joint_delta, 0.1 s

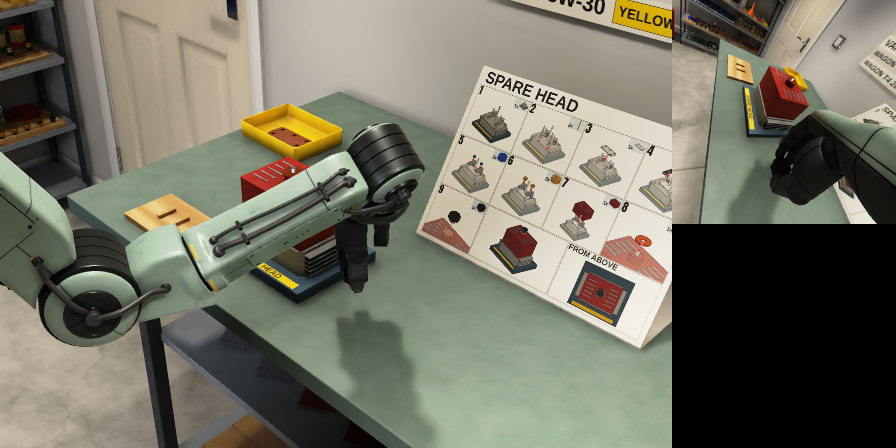R joints 35 26 86 36 -99 -66, 609 -215 119, 1 0 -100, 75 66 0, 26, tips 20 35 148, 31 80 150, 8 80 149, -13 51 68. Torso joints 752. Base. Camera -168 -759 785, 68 51 -53, 59 -80 0

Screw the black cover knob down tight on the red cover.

R465536500517450499485t502523493i498488497m500488496r500500499 B500500500
